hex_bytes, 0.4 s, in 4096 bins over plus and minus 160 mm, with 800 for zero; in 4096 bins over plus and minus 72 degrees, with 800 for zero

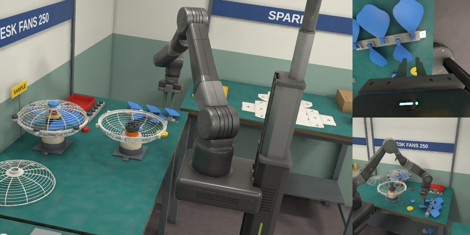R 47 765 1952, -3 100 -8, 97 1 -24, 22. Base. Camera 865, 4 39 92, 99 -12 0

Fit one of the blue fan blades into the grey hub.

A618688937E881D79ACBE800800800
